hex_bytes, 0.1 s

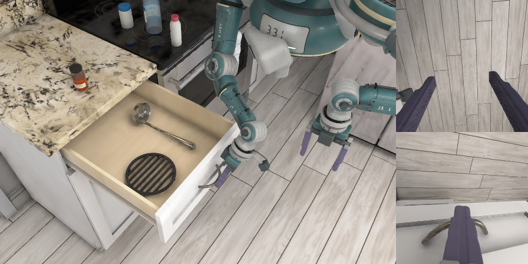R 54 945 627, -40 91 -14, -47 -33 -82, 0. L 315 762 582, 0 100 0, 82 0 -57, 80. Camera 999, -1 75 67, 100 1 0

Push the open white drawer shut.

7237EA8388127E27FBFFF800800800800800800000
